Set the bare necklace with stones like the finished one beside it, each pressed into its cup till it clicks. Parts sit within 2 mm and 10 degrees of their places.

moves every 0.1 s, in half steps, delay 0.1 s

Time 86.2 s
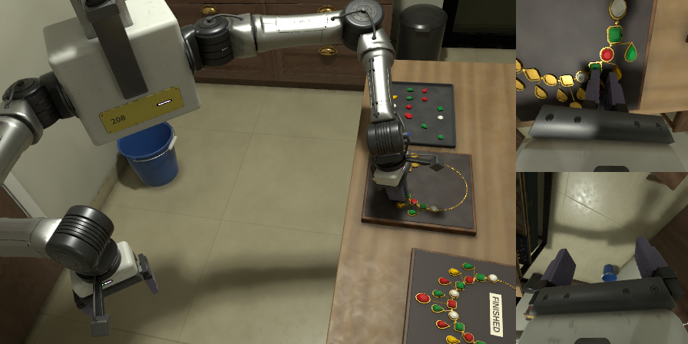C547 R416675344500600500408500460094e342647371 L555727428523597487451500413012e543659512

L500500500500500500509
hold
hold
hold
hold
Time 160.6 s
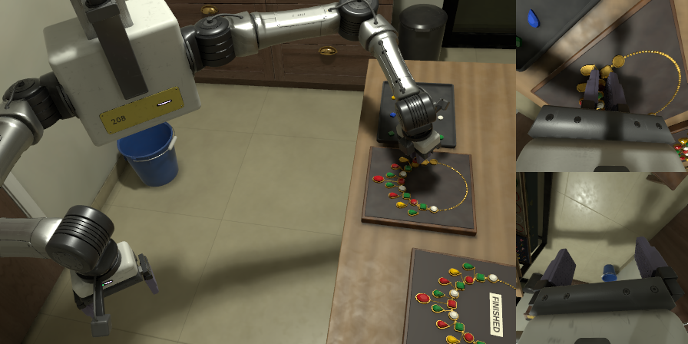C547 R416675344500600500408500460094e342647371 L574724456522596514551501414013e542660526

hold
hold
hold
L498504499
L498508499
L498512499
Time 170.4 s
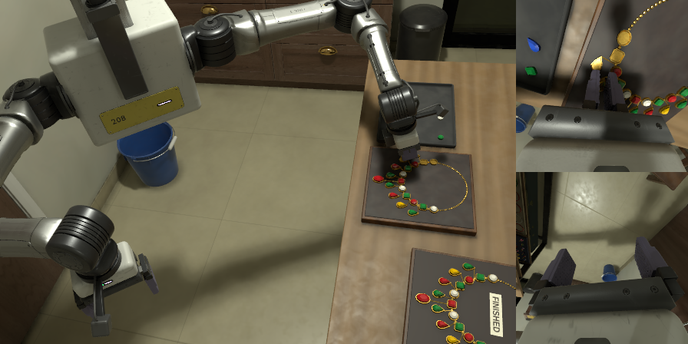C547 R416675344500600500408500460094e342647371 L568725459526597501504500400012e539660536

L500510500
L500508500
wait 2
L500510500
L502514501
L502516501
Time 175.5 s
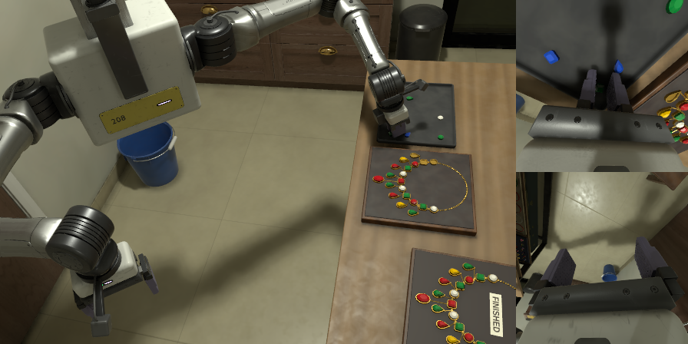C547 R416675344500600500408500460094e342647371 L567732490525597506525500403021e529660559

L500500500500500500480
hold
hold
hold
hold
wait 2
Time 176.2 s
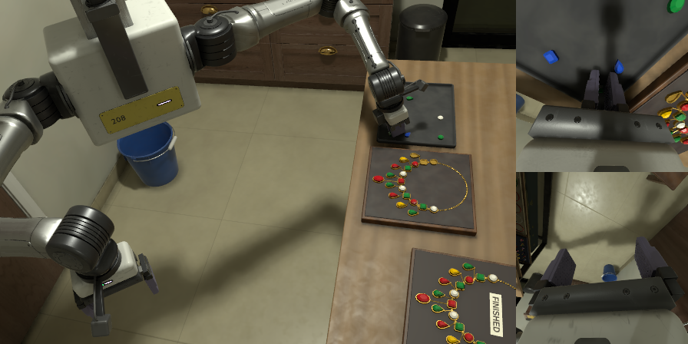C547 R416675344500600500408500460094e342647371 L567732490525597506525500403013e529660559

hold
L500480500
L501462496
L508452481500508500500
L517458459500516500500
L529466433500526500500
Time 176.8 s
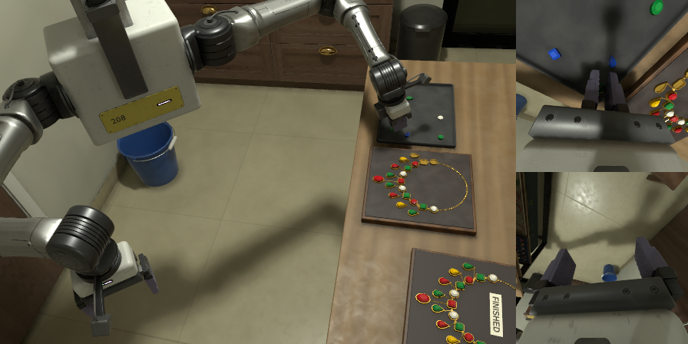C547 R416675344500600500408500460094e342647371 L568725488525597505521500402013e529660560

L536476415500534500500
L539486405500538500500
L537496405501538498500
L532508414501534498500
L528514427500530500500
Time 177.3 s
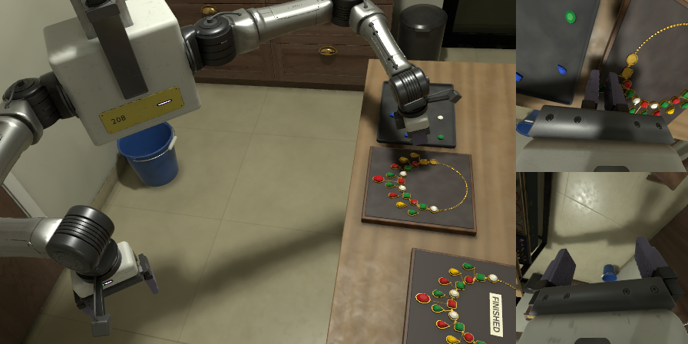C547 R416675344500600500408500460094e342647371 L577721465526597498491501400013e537659543

L521512446498524499500
L514510462498516499500
L507514483
L502516494500502500500
L500512500
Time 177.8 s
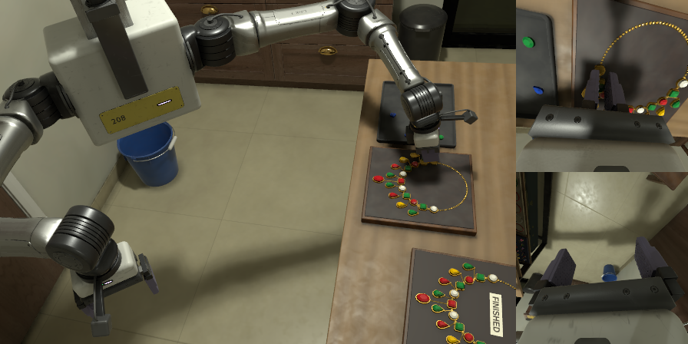C547 R416675344500600500408500460094e342647371 L581724454525597494476500403013e540660532

hold
hold
hold
L501504502
L501508502
L501510502
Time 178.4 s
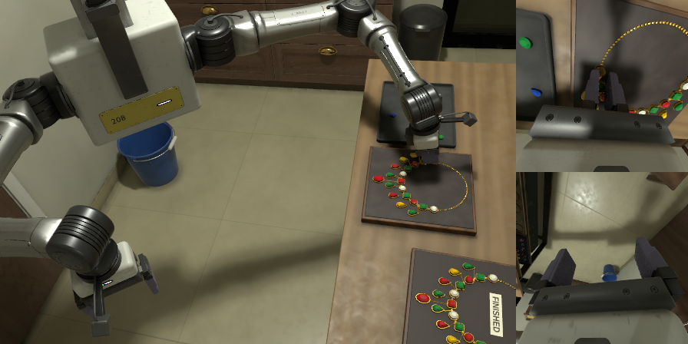C547 R416675344500600500408500460094e342647371 L581726455525597494476500403013e541660531

L500510500
hold
hold
L500504500
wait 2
L502508501
L502514501
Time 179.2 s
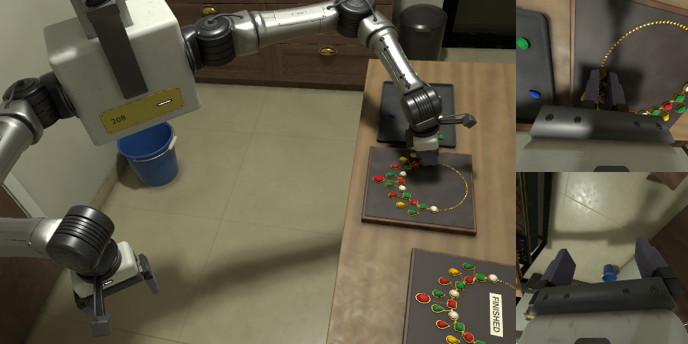C547 R417675344500600500408500460094e342647371 L581727455525597494476500403013e541660531

L502516501
L502518501
hold
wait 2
L502506501
L501498502
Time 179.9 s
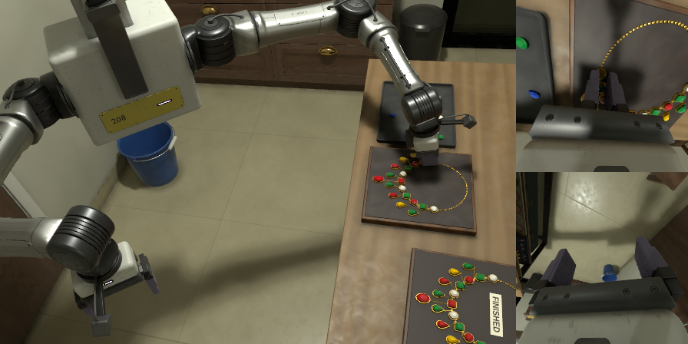C547 R417675344500600500408500460094e342647371 L581727455524597494476500403013e541660531

L499496502
hold
L500496500
hold
hold
L500498500500500500510
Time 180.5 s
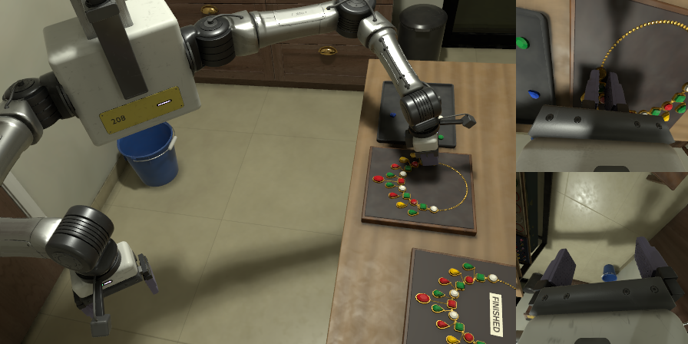C547 R416675344500600500408500460094e342647371 L581727455525596493476500403013e541660531

L500498500500500500507
hold
hold
hold
L499502502
hold
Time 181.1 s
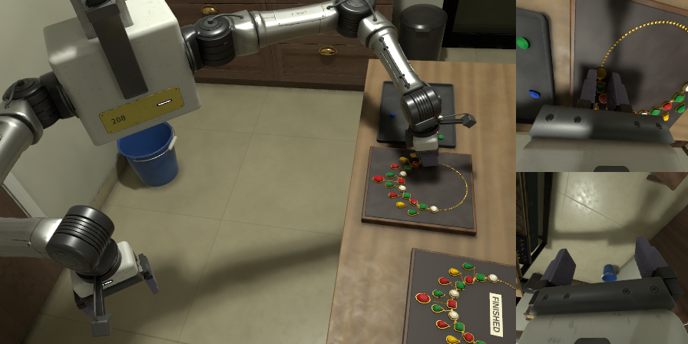C547 R416675344500600500408500460094e342647371 L581727455525596493476500403020e541660531

hold
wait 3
L500484500
L501470502
L502472520500502500500
L504484543500504500500
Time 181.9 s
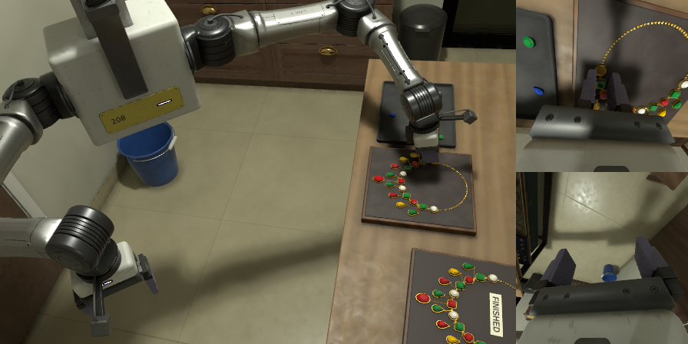C547 R416675344500600500408500460094e342647371 L581723455525596493476500403020e540660532

L506492571502508501500
L508496592502510501500
L507498600500512500500e466500586
Re502502499 L507498600500512500500e462506585
L507500600500512500500
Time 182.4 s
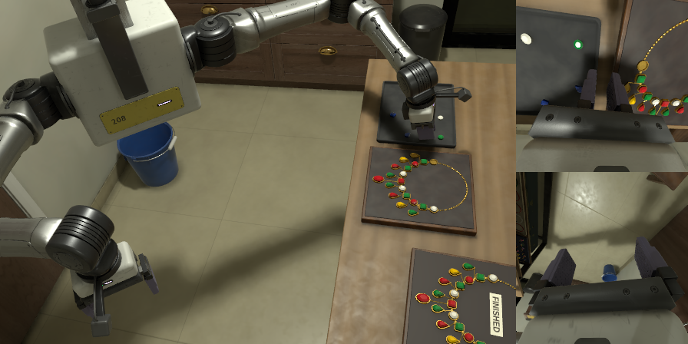C547 R416675344500600500408500460094e342647371 L582721476525596492468500405020e535659548

L508500598500512500500
L507502600500510500500
L507500600500510500500
L509500601500512500500
L510502599500512500500e454506555
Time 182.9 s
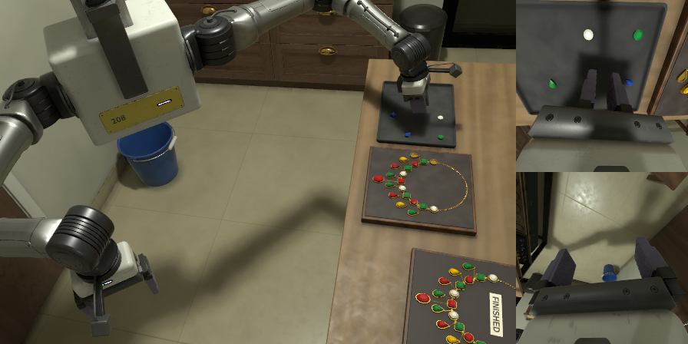C547 R416675344500600500408500460094e342647371 L584722502524596489458500409020e524660567

L508512590500510500500e459510546
L505524579500508500500
L503528557502506501500
L503526539502504501500
L503522518
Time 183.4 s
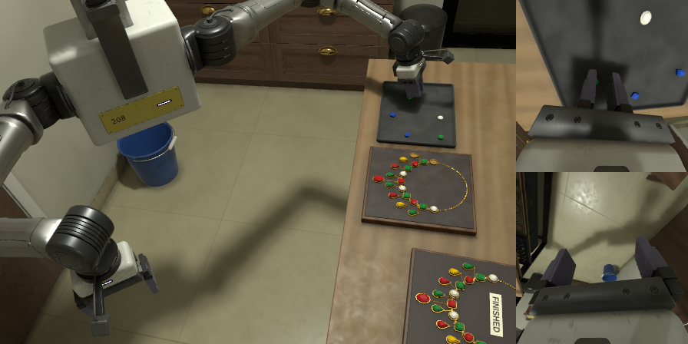C547 R416675344500600500408500460094e342647371 L586726522523597488451500413020e515661578

L500520506
hold
hold
hold
hold
L501508498
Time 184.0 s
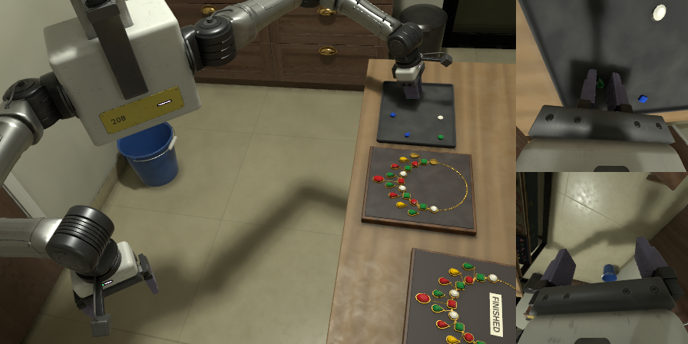C547 R416675344500600500408500460094e342647371 L586729523523597488451500413020e515661578

L501516498
L500516500500498500500
L500508500
L500504500
hold
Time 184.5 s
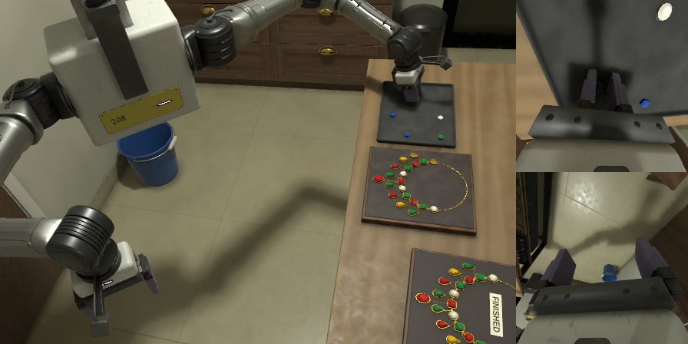C547 R416675344500600500408500460094e342647371 L586732523523597488451500413020e515661577

hold
L500500500500500500480
hold
hold
hold
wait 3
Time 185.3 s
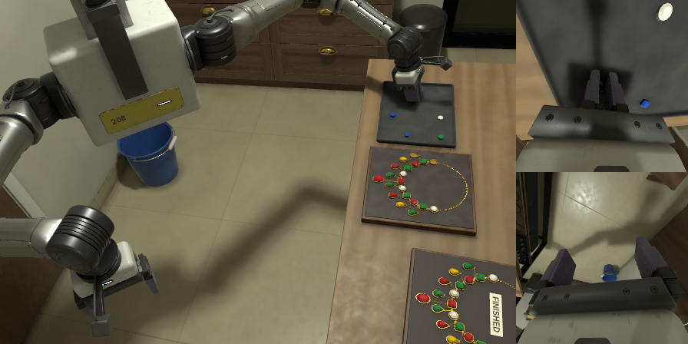C547 R416675344500600500408500460094e342647371 L586732523523597488451500413012e515661577

hold
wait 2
L500480500
L499462498
L496452478e500500500
L493456454
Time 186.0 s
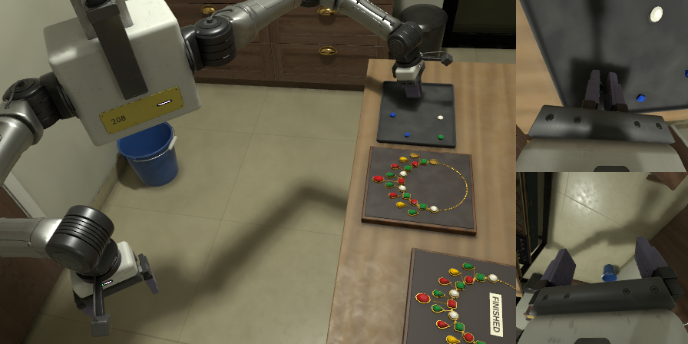C547 R416675344500600500408500460094e342647371 L586727523523597488451500413012e515661578

L488466423
L483478403500502500500
L481488390
L481496390
L481500392e546502437
